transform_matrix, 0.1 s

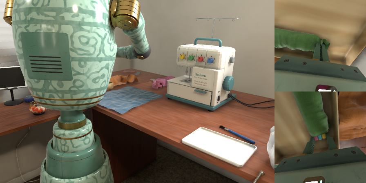R 427 1 20, 2 -1 -100, 82 -57 2, 39. L 531 151 21, -1 0 -100, 57 82 0, 3. Base. Camera -861 -448 416, 94 16 -31, 17 -98 0
right matrix: 0.566 0.824 0.020 0.427 0.824 -0.566 -0.009 0.001 0.004 0.021 -1.000 0.020; gripper: 0.039
left matrix: -0.823 0.568 -0.008 0.531 0.568 0.823 0.003 0.151 0.008 -0.002 -1.000 0.021; gripper: 0.003
base: 0.000 0.000 0.000

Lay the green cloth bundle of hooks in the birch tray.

right matrix: 0.566 0.824 0.018 0.427 0.824 -0.566 -0.012 0.001 0.000 0.021 -1.000 0.020; gripper: 0.035
left matrix: -0.823 0.567 -0.007 0.532 0.567 0.823 0.002 0.151 0.007 -0.002 -1.000 0.020; gripper: 0.005
